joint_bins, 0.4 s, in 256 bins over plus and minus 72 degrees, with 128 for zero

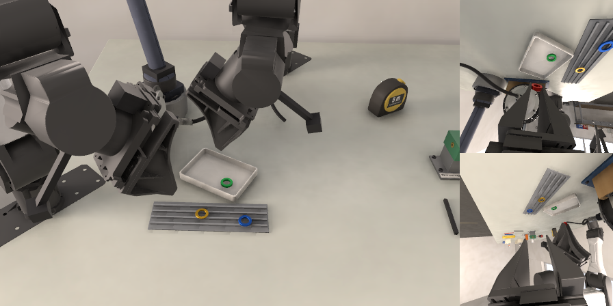R joints -3 -28 132 58 42 -68, 267 -212 126, 25 73 -64, -95 30 -3, 36. L joints 57 29 80 75 57 -97, 225 -56 76, -49 -25 -84, 46 -89 0, 19. Camera 586 -432 491, -52 56 -65, 73 68 0

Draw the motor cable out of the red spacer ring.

126 127 128 129 127 127 122 130 138 129 121 122 128 30
